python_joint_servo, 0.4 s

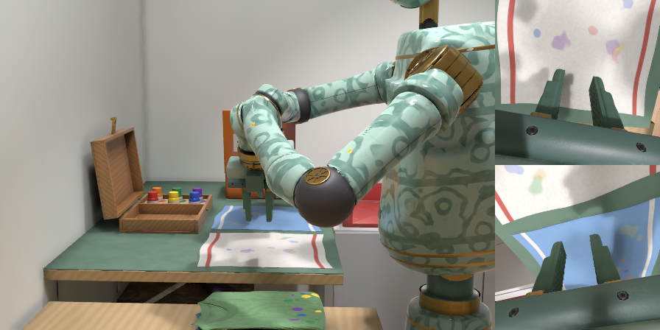R joints 81 21 -83 109 129 -140 50, 399 -88 98, 0 -23 -97, 100 0 0, 30. L joints 52 40 -50 121 111 -116 15, 396 121 92, 0 -33 -94, -100 0 0, 30. Torso joints 340. Base. Camera 225 1441 399, 14 -98 -15, -99 -15 0
right.servo_j([1.409, 0.366, -1.454, 1.907, 2.249, -2.435, 0.873])
right.gripper.move(0.030)
left.servo_j([0.903, 0.694, -0.875, 2.119, 1.932, -2.017, 0.262])
left.gripper.move(0.030)
torso.move(0.340)
base.move(0.000, 0.000, 0.000)

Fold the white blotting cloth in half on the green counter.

right.servo_j([1.407, 0.367, -1.452, 1.905, 2.248, -2.435, 0.871])
left.servo_j([0.905, 0.692, -0.876, 2.116, 1.932, -2.018, 0.262])
base.move(-0.002, 0.007, 0.071)
